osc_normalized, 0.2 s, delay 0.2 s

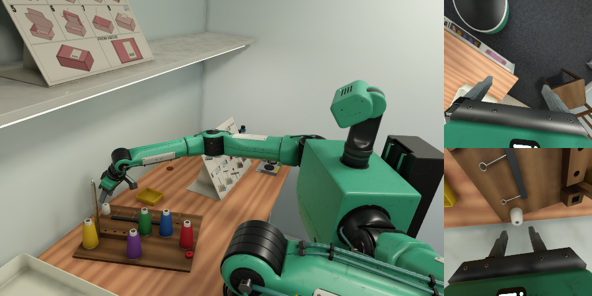R 862 -345 92, 39 -14 -91, 33 94 0, 46. L 433 489 385, 0 0 -100, 0 100 0, 110. Base. Camera 515 779 881, -9 -90 -43, -99 6 8

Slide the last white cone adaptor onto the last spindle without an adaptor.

[-0.003, -0.004, -0.004, 0.000, 0.000, 0.000, 0.16, 0.000, 0.000, 0.000, 0.000, 0.000, 0.000, -1.00, 0.000, 0.000, 0.000]
